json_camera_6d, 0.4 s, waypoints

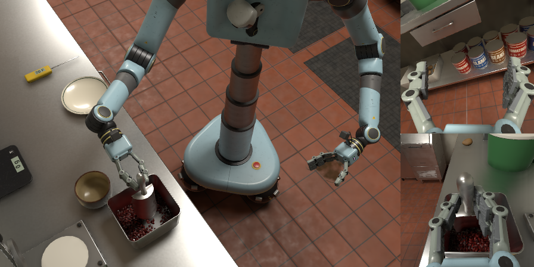R -167 140 1197, 56 80 -22, -81 48 -33, 20. L 421 145 1466, -77 61 -18, -50 -41 76, 104. Camera 2168, 1 -54 -84
{"right": {"position": [-0.167, 0.140, 1.197], "rotation": [0.158, -0.364, -0.918, -0.811, 0.482, -0.331], "gripper": 0.020}, "left": {"position": [0.421, 0.145, 1.466], "rotation": [-0.394, -0.675, -0.624, -0.501, -0.411, 0.761], "gripper": 0.104}}

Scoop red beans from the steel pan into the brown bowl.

{"right": {"position": [-0.129, 0.148, 1.185], "rotation": [0.419, -0.241, -0.875, -0.719, 0.501, -0.482], "gripper": 0.000}, "left": {"position": [0.421, 0.145, 1.466], "rotation": [-0.393, -0.676, -0.623, -0.501, -0.411, 0.762], "gripper": 0.104}}
